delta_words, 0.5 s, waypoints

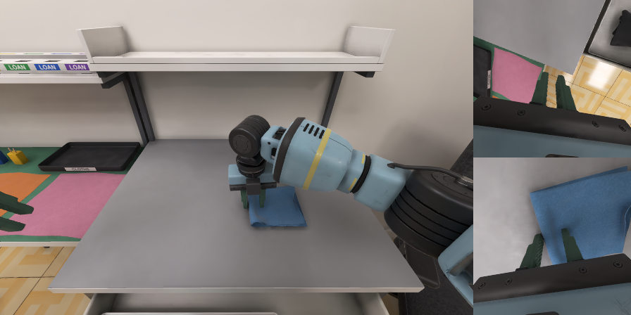R 46 409 355, 8 100 0, 100 -8 1, 33. L -334 245 185, 8 94 34, 7 33 -94, 15. Base. Head 0 36. Camera 542, 0 59 81, 100 0 0

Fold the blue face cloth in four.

R right 9 down 4 tipaway 0 close 18 L right 0 B500500500 E500501
